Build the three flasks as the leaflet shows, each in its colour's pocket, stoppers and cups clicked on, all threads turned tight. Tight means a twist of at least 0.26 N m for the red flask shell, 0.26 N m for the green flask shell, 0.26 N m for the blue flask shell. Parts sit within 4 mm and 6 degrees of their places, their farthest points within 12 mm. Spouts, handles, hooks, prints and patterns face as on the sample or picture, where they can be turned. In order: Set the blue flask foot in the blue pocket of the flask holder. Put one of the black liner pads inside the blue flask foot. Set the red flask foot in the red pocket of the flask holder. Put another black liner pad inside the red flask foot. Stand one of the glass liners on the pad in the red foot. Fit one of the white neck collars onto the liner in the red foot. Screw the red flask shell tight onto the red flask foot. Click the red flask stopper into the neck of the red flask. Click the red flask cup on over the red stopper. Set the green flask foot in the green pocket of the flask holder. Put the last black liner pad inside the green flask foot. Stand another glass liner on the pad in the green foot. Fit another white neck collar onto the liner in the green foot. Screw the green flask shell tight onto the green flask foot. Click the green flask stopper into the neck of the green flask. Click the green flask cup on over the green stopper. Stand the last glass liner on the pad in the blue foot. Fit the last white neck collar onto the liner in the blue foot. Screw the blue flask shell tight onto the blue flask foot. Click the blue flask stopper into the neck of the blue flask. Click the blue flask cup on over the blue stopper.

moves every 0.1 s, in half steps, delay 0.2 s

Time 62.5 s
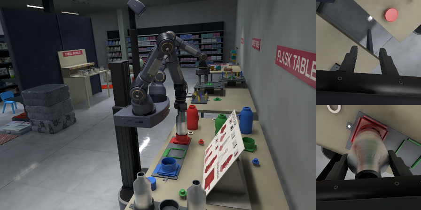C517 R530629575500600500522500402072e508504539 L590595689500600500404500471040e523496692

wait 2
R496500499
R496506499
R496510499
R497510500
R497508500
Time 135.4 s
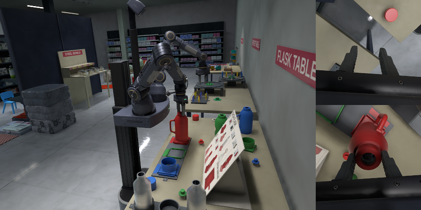C517 R530619574500600500459500591048e503516515 L590595689500600500404500471040e523496692

R497498500500544500504
R497498500500574500500
R497498500500596500500
R497498500500608500500
R497498500500612500500
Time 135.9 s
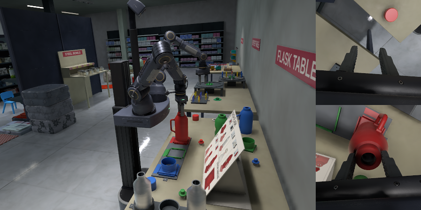C517 R530619574500600500500500600048e502512519 L590595689500600500404500471040e523496692

R497498500500610500500e495482523
R497500500500608500500
R499500499500612500500
R499498499499610501500
R497498500499612501500
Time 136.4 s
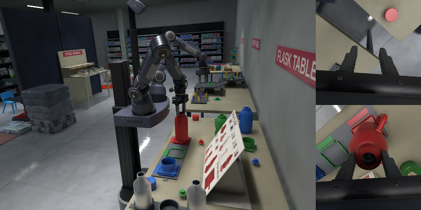C517 R530619574500600500586500552048e500506526 L590595689500600500404500471040e523496692

R497498500500612500500
R497498500500610500500
R497498500501610501500
R497498500501610501500
R497498500501608501500e497490520
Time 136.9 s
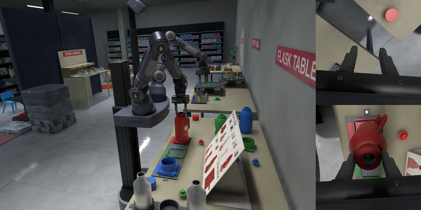C517 R530619574500600500588500452048e499501534 L590595689500600500404500471040e523496692

R497500500501608501500
R497498500501610501500
R497498500501608501500
R497500500501612501500
R496500501500610500500
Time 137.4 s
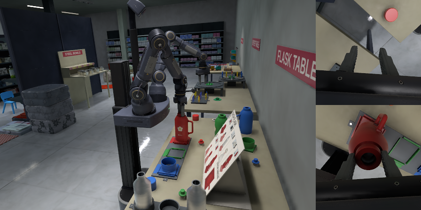C517 R530619574500600500504500400048e498497541 L590596689500600500404500471040e523496692

R496498501500610500500
R497498500503608500500e495494520
R497500500503610500500
R499500501501610501500
R499500501500608500500
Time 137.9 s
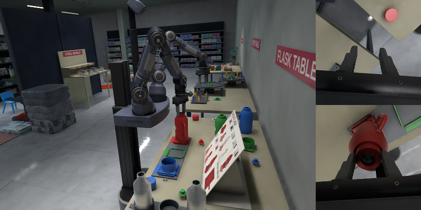C517 R530619574500600500416500446048e496494549 L590596689500600500404500471040e523496692

R497498500501610499500
R497500500501608499500
R497500500500586500500
R497498500500556500500e497498511
R497498500500530500500
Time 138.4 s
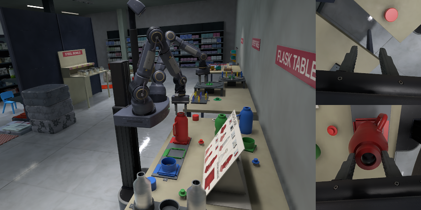C517 R530619574500600500409500542048e495492558 L590595689500600500404500471040e523496692

hold
hold
R499498499500500500513
hold
hold
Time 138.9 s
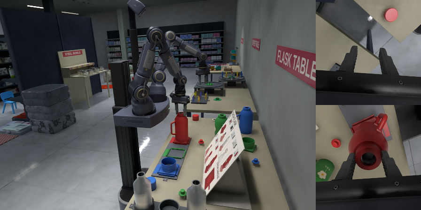C517 R530619574500600500419500559048e495492559 L590596689500600500404500471040e523496692

hold
R497500500500492500500
R497500500500460500500
R497500497501426499500
R499498499501404499500
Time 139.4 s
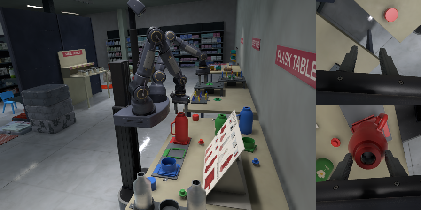C517 R530619574500600500412500548061e496492558 L590596689500600500404500471040e523496693

R497498500500396500500
R497500500500394500500
R499500499500392500500
R499500499500390500500
R499498499500388500500
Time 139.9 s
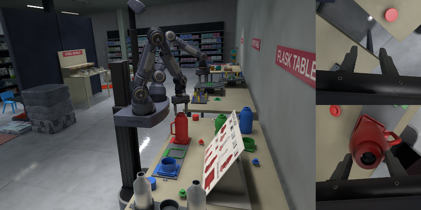C517 R530619574500600500410500456061e497494549 L590596689500600500404500471040e523496693

R496498499500388500500e507514462
R497500500500392500500
R497500500500392500500
R497500500500394500500
R497500500500390500500
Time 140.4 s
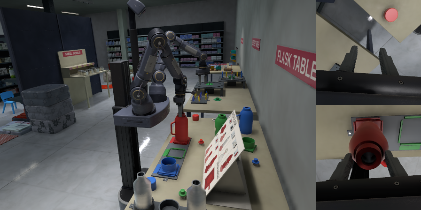C517 R530619574500600500493500400061e498498540 L590595689500600500404500471040e523496693

R499500499500390500500
R499498499500392500500
R497498500500392500500
R496500499500392500500
R497500497500390500500
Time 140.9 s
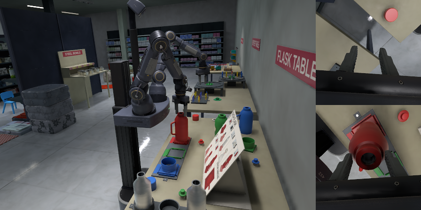C517 R530619574500600500582500443061e500501533 L590596689500600500404500471040e523496693

R499500499500390500500e507522467
R499498501500390500500
R497498500500392500500
R499500499500390500500
R499500499500392500500
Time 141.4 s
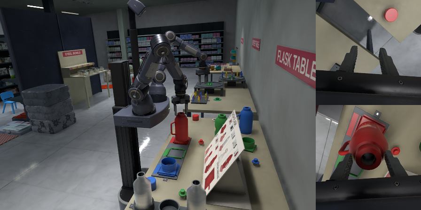C517 R530619574500600499591500542061e501506526 L590595689500600500404500471040e523497692

R497500500501394499500
R497500500500392500500
R497498500500392500500e510528470
R499498499500400500500
R499500499500412500500
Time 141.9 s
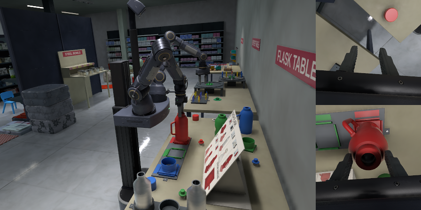C517 R530619574500600500510500599061e503513519 L590595689500600500404500471040e523496692

R497500500500446500500
R497500500500482500500
hold
hold
R499498499500502500480
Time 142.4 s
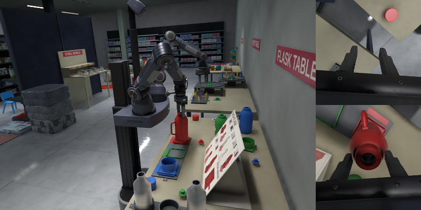C517 R530619574500600500468500595061e504516516 L590595689500600500404500471040e523496693

hold
hold
hold
hold
hold
hold
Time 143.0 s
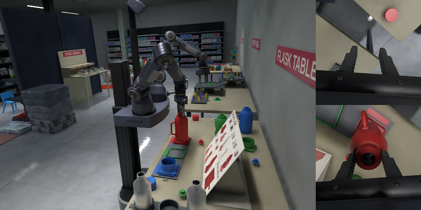C517 R530619574500600499469500595049e504515516 L590595689500600500404500471040e523496693

hold
R499500501501508499490
R499500501501546499500
R499500501501586499500
R497500500501606499500
R497500500501612499500
R499500499500610500500
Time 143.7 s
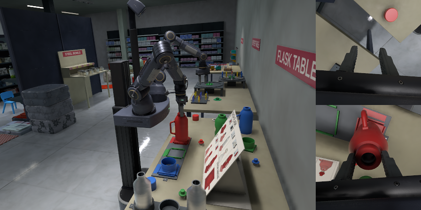C517 R530619574500600500512500599049e503511520 L590595689500600500404500471040e523496693

R500500500500608500500e495484520
R497500500500610500500
R497500500500608500500
R497500500500610500500
R499500499500612500500
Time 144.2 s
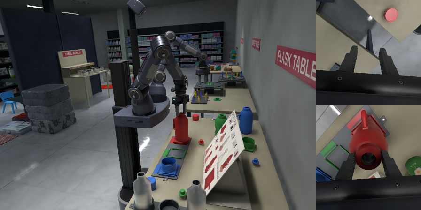C517 R530620574500600500591500541049e501506527 L590596689500600500404500471040e523497692

R497500500500608500500
R497500500500608500500
R497500500500610500500e497486523
R497500500500610500500
R497500500500610500500
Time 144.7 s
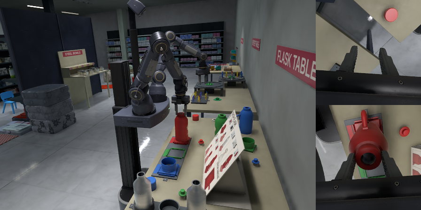C517 R530620574500600500581500442049e500501534 L590595689500600500404500471040e523497692

R497500500500610500500
R497500500500610500500
R497500500500608500500
R497500500501608501500
R497500500501610501500e500492523
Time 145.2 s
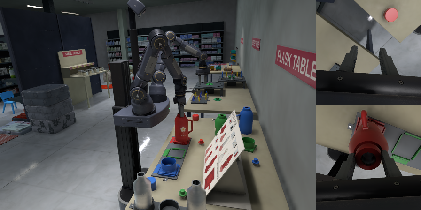C517 R530620574500600500491500400049e498497542 L590596689500600500404500471040e523496692

R497500500501610501500
R497500500501608501500
R497500500501608501500
R497500500500606500500
R497500500500590500500
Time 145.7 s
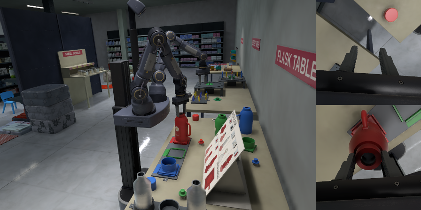C517 R530620574500600500410500456049e497494550 L590595689500600500404500471040e523496692

R497500500500568500500
R497500500501546501500
R497500500501534501500e500502503
R497500500500526500500
R497500500500518500500
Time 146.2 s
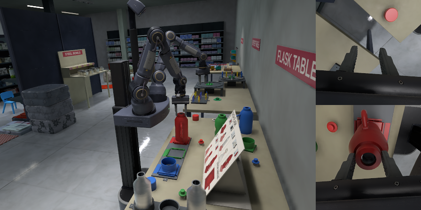C517 R530620574500600500402500521049e496493555 L590596689500600500404500471040e523496693

R497500500501514501500
R497500500501510501500
R497500500500508500500
R497500500500508500500
R497500500501508501500
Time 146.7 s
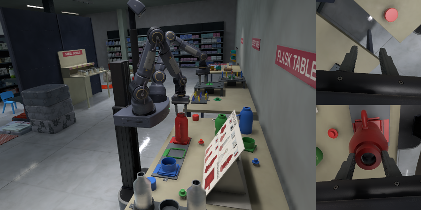C517 R530620574500600500406500533049e496493556 L590595689500600500404500471040e523497692

R497500500501508501500
R497500500501510501500
R497500500501514501500
R497500500500514500500
hold
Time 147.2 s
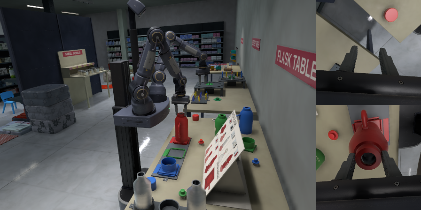C517 R530620574500600500408500539049e496493557 L590595689500600500404500471040e523497692

R499500499500500500500
hold
hold
hold
hold
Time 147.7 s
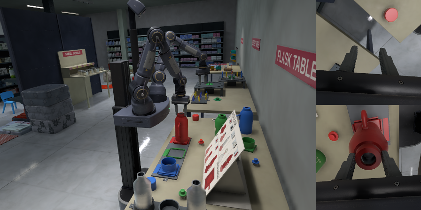C517 R530620574500600500408500539049e496493557 L590595689500600500404500471040e523497692

R497500500500500500511
hold
hold
hold
R499498499
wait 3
R497492500
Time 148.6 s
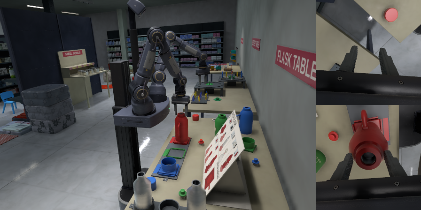C517 R530620574500600500408500539060e496493557 L590596689500600500404500471040e523497692

R499480499
R503456497500498500500
R508440494500492500500
R531448483500474500500
R556468471500456500500
R574494464500444500500
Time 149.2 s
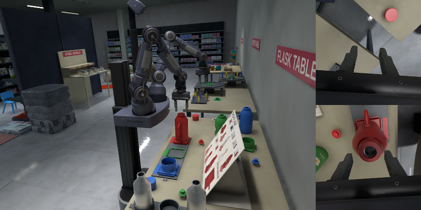C517 R532610573500600500406500534060e487491552 L590595689500600500404500471040e523497692

R579518459500440500500
R569546464500446500500
R556570471500456500500
R538586481500468497500
R525596486500478497500
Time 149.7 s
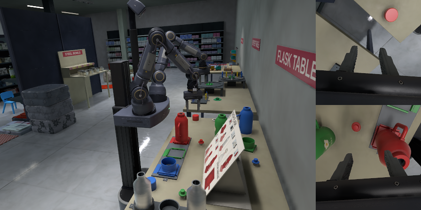C517 R551615564499600500401499485060e505499548 L590596689500600500404500471040e523497692

R520602488500484500500
R515602490500486500500
R513594493500488497500e568568499
R510578493500492497500
R504552496500494500500
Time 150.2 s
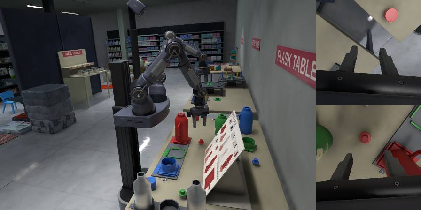C517 R559642560499600500406499466060e526516547 L590596689500600500404500471040e523496692

R503526497
R500510500
R499502499
hold
hold
